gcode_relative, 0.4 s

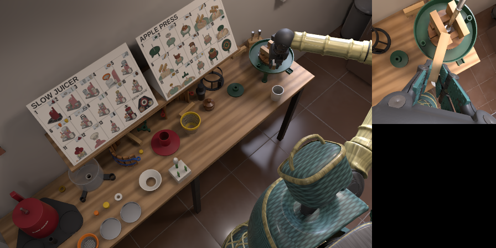R 707 -439 979, 20 -13 -97, -59 -81 -2, 19. Base. Camera -47 446 2323, 45 -22 -87, -52 -85 -5

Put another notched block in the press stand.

G91 G1 X13.9 Y-34.5 Z-7.1 A-0.2 B0.4 C-24.3 S7.3
